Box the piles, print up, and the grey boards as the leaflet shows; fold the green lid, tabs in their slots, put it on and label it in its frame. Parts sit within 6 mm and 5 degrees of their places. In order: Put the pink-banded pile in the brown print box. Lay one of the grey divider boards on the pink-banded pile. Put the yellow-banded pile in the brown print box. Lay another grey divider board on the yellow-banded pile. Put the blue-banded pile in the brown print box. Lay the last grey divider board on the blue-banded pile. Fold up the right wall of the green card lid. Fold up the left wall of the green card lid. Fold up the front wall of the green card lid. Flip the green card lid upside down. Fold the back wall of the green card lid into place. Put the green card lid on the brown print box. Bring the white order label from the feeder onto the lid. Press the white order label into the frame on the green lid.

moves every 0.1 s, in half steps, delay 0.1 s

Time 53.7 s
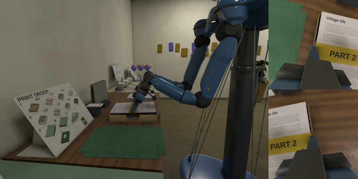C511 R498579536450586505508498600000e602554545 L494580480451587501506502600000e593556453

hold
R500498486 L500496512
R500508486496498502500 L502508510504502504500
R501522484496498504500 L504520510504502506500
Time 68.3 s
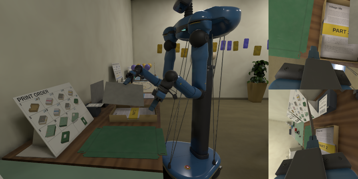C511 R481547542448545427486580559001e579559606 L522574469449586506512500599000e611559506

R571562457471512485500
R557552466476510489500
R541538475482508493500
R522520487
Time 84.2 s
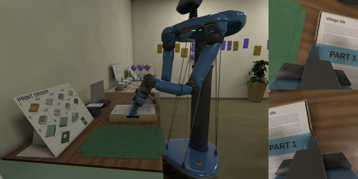C511 R498586536450587507509497600000e571558595 L493586479449586502507502600000e598549504

hold
R500494488 L500498512
hold
R500494490
R500494498 L500498506
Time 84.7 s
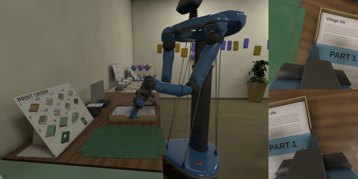C511 R498588536450587507509498600000e572558595 L493588479449586502507502600000e598549504

R500490508 L500496498
R501478516 L500486490
R499466524500498500500 L501478482
R481450529504490494500 L511470482502498500500
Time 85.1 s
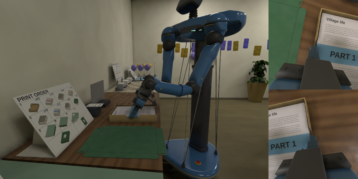C511 R498586538450586504508500600000e573558597 L493587479449586504508500600000e597549503

R457440532508480488500 L525466481
R435444536509468484500 L543468482500494500500
R423454541511462482515 L559472484500492500500
R420456545509458484500 L573482483500492500500
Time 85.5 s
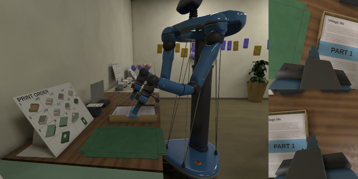C511 R490575545457590501493495600000e566557594 L499580474449586503506500600000e600550502

R419456543506456488500 L581490483500490500500
R417458543502456492500 L585496481500490500500
R415458543500456494500 L585496481500490498500
R415456543498456498500 L585496481500490498500
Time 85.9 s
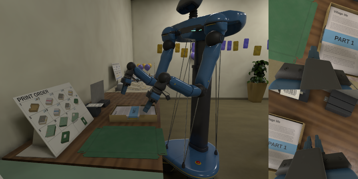C511 R472565554467594492460493591015e550552592 L516577470449586499499500600000e613555505

R415456541494456502500 L585496481500490500500
R417456541494458502500 L585496481500490500500
R417456541494458500500 L585496481500490500500
R417456541492456500500 L585496481500490500500
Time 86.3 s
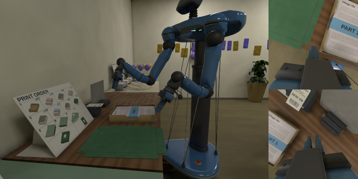C511 R453556564472594479432496573015e534544595 L535576466449586496491500600000e625558509

R417456543492456500500 L583496481500490500500
R417456543492456500500 L583496483500490498500
R419454541490456500500 L583496483500490498500
R421456539488458504500 L579496481500492500500
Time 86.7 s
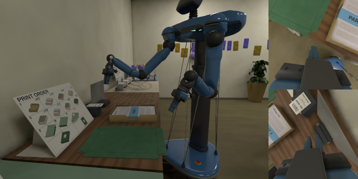C511 R435547573483592466411501547015e515530602 L553575462449586492484500599000e636560515

R425460537486464510500 L571498483498492500500
R441468530488472510500 L558498486498492498500
R459476521492480508500 L544498490
R478488509496488504500 L524498495500498500500
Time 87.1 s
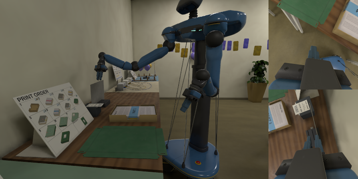C511 R419538582490588453402499520015e501511609 L569574458450586488478500597000e641560522

L508500498
hold
hold
R500516498
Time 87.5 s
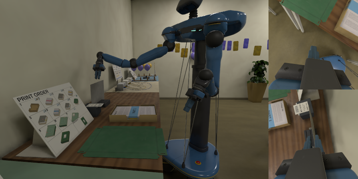C511 R416537583491587451401498515015e499506611 L572574457450586488477500597000e642559523

R500532498
R500536498
R498532500500500502500
R498528500
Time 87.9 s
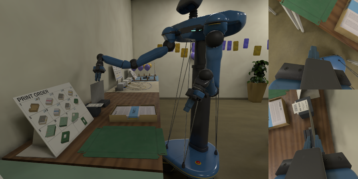C511 R416542583491587451401498515015e500508610 L572574457450586488477500597000e642559523

R500526500
R502516500
R500506500500500500485
hold
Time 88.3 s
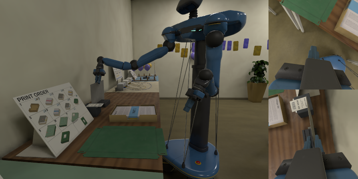C511 R416547583490587451401497515015e501510610 L572574457450586488477500597000e642559523

hold
hold
hold
hold
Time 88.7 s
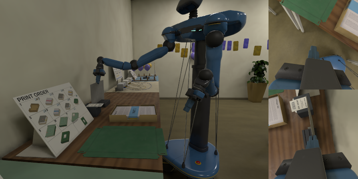C511 R416548583490587451401497515001e501510610 L572574457450586488477500597000e642559523

R500494500
R500474500
R500452500
R502438502
R506440504498504500500
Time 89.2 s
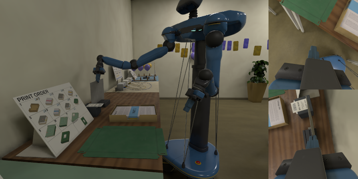C511 R416542583490587451401497515001e500508610 L572574457450586488477500597000e642559523

R522460513492514494500
R539484525486526489500
R553500536479536485500
R562508544475542483500
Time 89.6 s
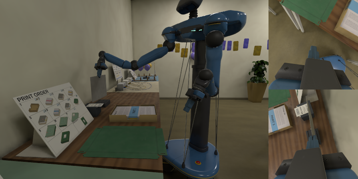C511 R421533585488584448403502526001e502513613 L572574457450586488477500597000e642559523

R566512544471542483500
R568512544471542483500
R568516544471542479500
R568518544471540477500
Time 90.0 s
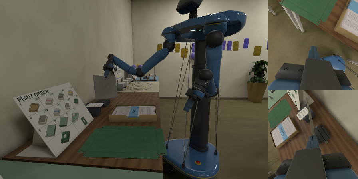C511 R435536595479575437418521553001e516531620 L572574457450586488477500597000e642559523

R570522548469538475500
R572526549469538475500
R572532549469536475500
R574536549467536475500
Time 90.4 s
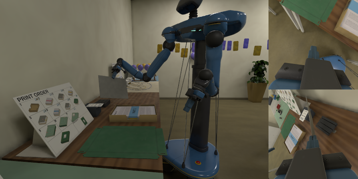C511 R450540605470564429442547567001e533544625 L572574457450586488477500597000e642559523

R574540549465536475500
R572542549465534477500
R570544550465534477500
R570548550465534479500
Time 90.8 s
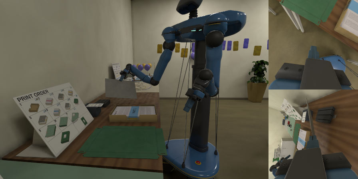C511 R466549616460551424471572563001e553553626 L572574457450586488477500597000e642559523

R568548550465530481500
R562546546467526483500
R549538536474522487500
R535526525480516491500
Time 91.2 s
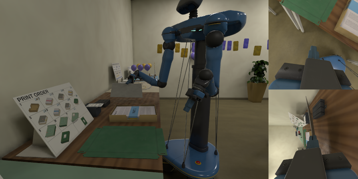C511 R481559626448537423495589546001e569558621 L572574457450586488477500597000e642559523

R516514511
R504504502498502498500
R500500500
hold
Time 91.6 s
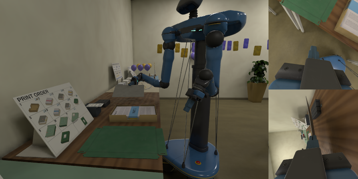C511 R486563629444532424502593537001e574559618 L572574457450586488477500597000e642559523

hold
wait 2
R500498502
hold
hold
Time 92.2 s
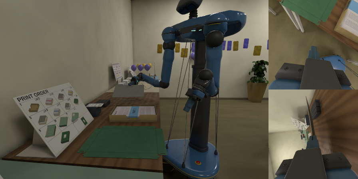C511 R486563630444533424503593538001e573559618 L572574457450586488477500597000e642559523

hold
B501502500
B503508500
B507517500
B511526500
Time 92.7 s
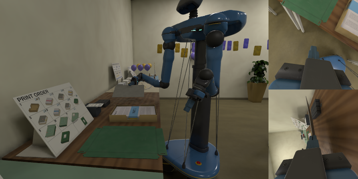C511 R486563628444532424503593537001e574559617 L572574455450586487477501597000e642559522

B515534500
B519541500
B522548500
R500500498 B523553500
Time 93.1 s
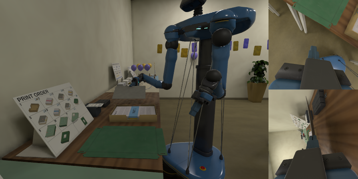C511 R488563610444532424503593538001e576559601 L574574438450586488477500597000e644559506

B525557499
B526560499
B527562500
B527562500
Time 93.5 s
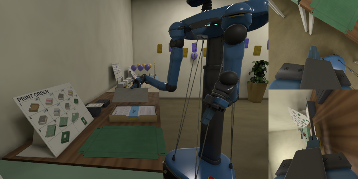C511 R492563583444533424503593538001e580559574 L578574410450586488477500597000e648559479

B527560500
B526558500
B524555500
B522550500
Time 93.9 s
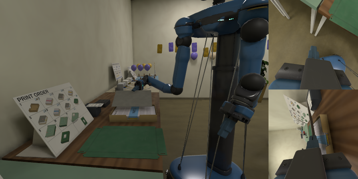C511 R496563554444533424503593538001e583559545 L582574381450586488477500597000e652559450

B519543500
B516536500
B513529499
B509521500
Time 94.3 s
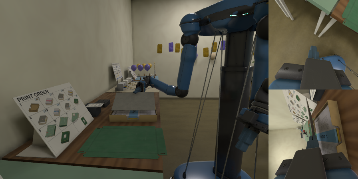C511 R499563534444533424503592538001e586559524 L584574361450586488477500597000e654559429

B505512500
hold
hold
hold
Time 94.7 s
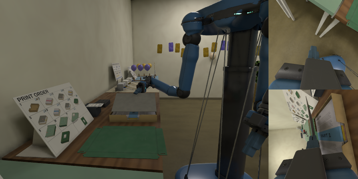C511 R499563529444533424503593538001e587559518 L585574356450586488477500597000e655559422

hold
hold
hold
hold
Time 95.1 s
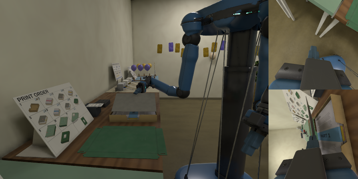C511 R499563530444533424503593538001e587559518 L585574357450586488477500597000e655559423

hold
hold
hold
R496514494
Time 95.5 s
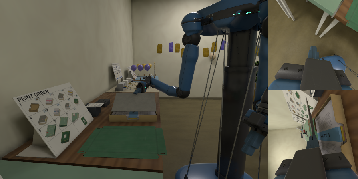C511 R499563530444533424503593538001e587559518 L585574357450586488477500597000e655559422

R492530488498498500500
R494534486
R498526488
R500514492
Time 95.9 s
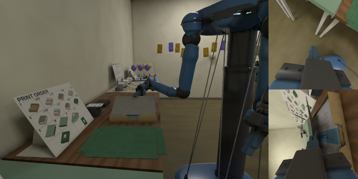C511 R498569527444532423502593537001e587559517 L585574357450586488477500597000e655559422

R500504498500500500513
hold
hold
hold
hold
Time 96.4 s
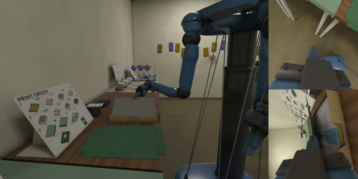C511 R498570527444532423503593537001e588559517 L585574357450586488477500597000e655559422

hold
hold
hold
R502502500502502500522
R502518502508500500500
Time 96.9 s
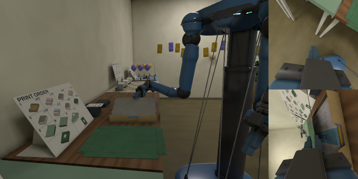C511 R498570527444532423502593537021e588559517 L585574357450586488477500597000e655559422

R500534506514500500500
R500542508516500499500
R502542510516500499500
R503528522512500498500
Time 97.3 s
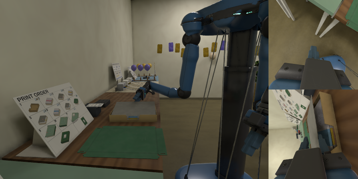C511 R498578528444540427503589546036e588559516 L585574357450586488477500597000e655559422

R503514534
R501504540502500500500
R501502536
R501500522
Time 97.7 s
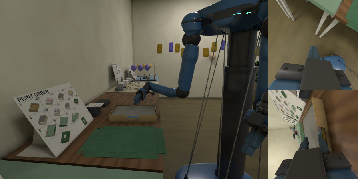C511 R499581535444543429503587550036e587559519 L585574357450586488477500597000e655559422

hold
hold
hold
hold
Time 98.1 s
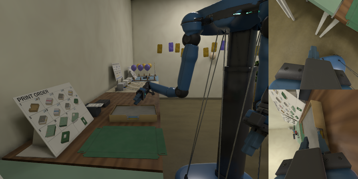C511 R499581537445543429504587550036e585558520 L585574357450586488477500597000e655559422

R500476506 L480502513500506500500
R502452506502500500500 L457506528500512500500
R501450480508494494500 L437510538500518500500
R502462446516488487500 L426510545500522500500
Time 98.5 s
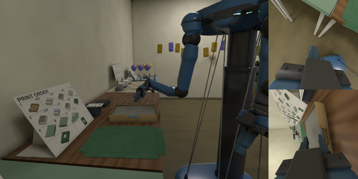C511 R499574537445545429504586551036e585558521 L579575361449586491483500599000e655559421

R503486418522484487500 L420512549500524500500
R503510402526482487464 L416512551502526500500
R502522398528482487500 L416512553502526500500
R502522400528482491500 L416510555500526502500
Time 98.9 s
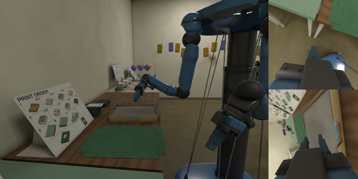C511 R499573519459562433506575566036e586559516 L561578372449586501501500600000e650560416

R503522402530482495500 L416510555500526502500
R503522402530482497500 L416512553500526500500
R500520400530480501500 L416512553500526500500
R500520400530480503500 L416512553502524500500
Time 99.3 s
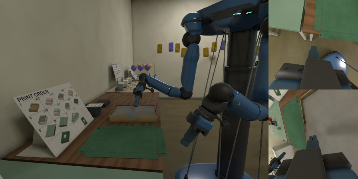C511 R499578497471578445498558582000e589559511 L542581384451586510521500598000e640559411

R498520400530480507500 L414510553502524500500
R496518400528480511500 L416510553500526500500
R496518400527480515500 L416512553500526502500
R496518400527478517500 L416512551500524502500
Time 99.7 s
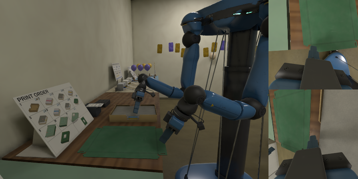C511 R499582475473588460483537591000e588559509 L524584396454587520539500592000e626556408

R494518400525478519500 L418510551500524500500
R494516400523478521500 L418510551500526500500
R495516402521478523500 L420510549500524500500
R493514406517478525500 L426510545500522500500
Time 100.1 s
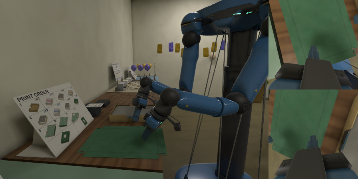C511 R497586453466590472463515592000e585559504 L506587408459587528556500583000e610549408

R495512422513482522500 L439506536500518502500
R496506444509486516500 L457504528500512502500
R499504470504492508500 L479502515500506500500
hold
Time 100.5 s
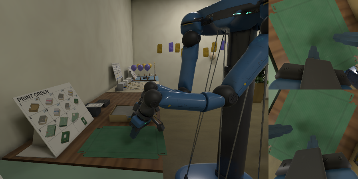C511 R496588437456587476451500587000e583558499 L494588416462587533565500576000e596540408

L500498500
hold
hold
L500500498
R500508500 L500510498
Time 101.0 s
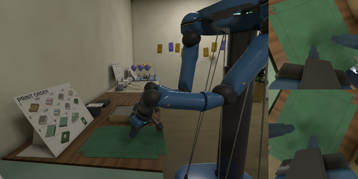C511 R496588437456587476451500587000e583558499 L494588416462587533565499576000e595539409

R500526500 L500526498
R500536500 L500536498498500502500
R502536502 L500536500
R510526500 L510528500500502500500
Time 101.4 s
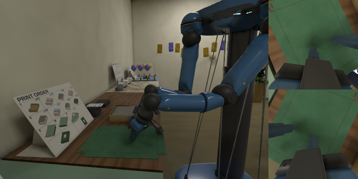C511 R496593437456587476451500587000e583558500 L494593415462587532565500576000e595540408

R528512495500502500500 L526512495
R544508490 L542508491500502498500
R552508490500504498500 L548508490500504498500
R554508492 L550508492
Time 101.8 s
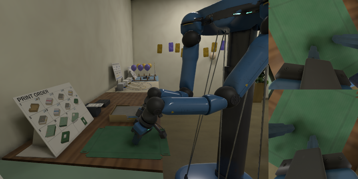C511 R501596436455586476452500588000e587559501 L498596415462586533566501575000e599543408

R554508492500504498500 L550506492500504498500
R550508494 L548506494500504498500
R546508494502502496500 L542508495500504498500
R534508497502502496500 L530506497
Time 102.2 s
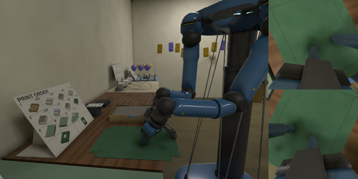C511 R511596434454586477455500589000e592560505 L509596413463586534568501573000e609548408

L516506497
hold
R502508500
hold
